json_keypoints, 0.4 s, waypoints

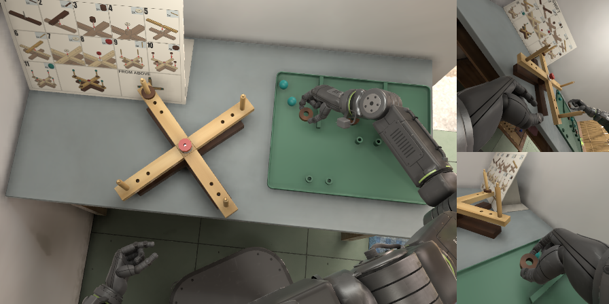R 447 -361 75, -5 48 -88, 99 11 0, 15, tips 13 19 105, 13 58 105, 6 37 54, -8 34 49, -18 34 44. L 287 110 107, 1 -100 1, -91 0 41, 8, tips 12 -25 105, 13 -54 106, 6 -37 62, -8 -33 55, -18 -33 50. Base. Camera 186 -37 1130, 23 -10 -97, -40 -92 0
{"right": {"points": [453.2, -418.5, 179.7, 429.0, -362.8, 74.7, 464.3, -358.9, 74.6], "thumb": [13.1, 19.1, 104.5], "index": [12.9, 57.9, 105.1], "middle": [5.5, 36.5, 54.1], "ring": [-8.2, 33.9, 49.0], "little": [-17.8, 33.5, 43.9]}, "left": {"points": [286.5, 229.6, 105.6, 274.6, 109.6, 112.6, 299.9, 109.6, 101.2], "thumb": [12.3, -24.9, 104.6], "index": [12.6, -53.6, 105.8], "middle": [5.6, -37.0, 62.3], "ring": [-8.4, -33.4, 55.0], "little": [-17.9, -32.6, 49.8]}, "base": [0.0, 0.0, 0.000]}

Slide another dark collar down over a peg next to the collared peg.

{"right": {"points": [464.7, -303.1, 213.8, 438.3, -243.8, 112.4, 458.3, -238.4, 112.4], "thumb": [14.1, 36.5, 99.9], "index": [14.6, 41.9, 100.6], "middle": [5.5, 37.0, 53.7], "ring": [-8.2, 34.9, 47.9], "little": [-17.9, 35.3, 42.5]}, "left": {"points": [286.6, 229.5, 105.6, 274.7, 109.5, 112.6, 300.1, 109.5, 101.2], "thumb": [12.2, -24.9, 104.6], "index": [12.1, -53.8, 105.8], "middle": [5.6, -37.0, 61.8], "ring": [-8.5, -33.4, 55.1], "little": [-17.6, -32.6, 49.9]}}
